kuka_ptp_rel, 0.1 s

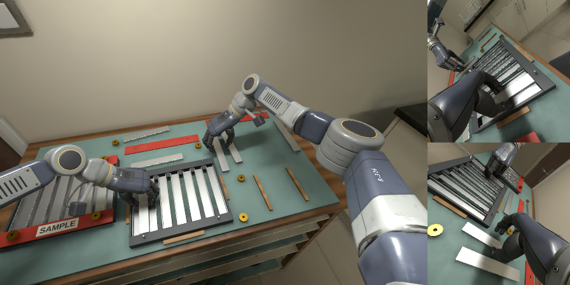R joints 12 79 -85 30 118 -79 -87, 610 -66 915, 0 0 -100, -17 99 0, 38, tips 15 20 124, 24 73 125, 7 73 125, -10 40 66, -21 39 59. L joints 63 82 -106 98 111 -51 -59, 424 175 900, 1 -1 -100, -14 99 -1, 22, tips 15 -28 124, 24 -65 125, 7 -64 125, -10 -43 56, -22 -41 51. Torso joints 595. Base. Camera 115 -5 1457, 69 -6 -72, -8 -100 0

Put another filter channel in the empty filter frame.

R: PTP_REL {A1 -0.27, A2 -0.18, A3 0.09, A4 -0.71, A5 -0.03, A6 -0.07, A7 -0.50}
R: GRIP(38.3)
L: GRIP(6.8)
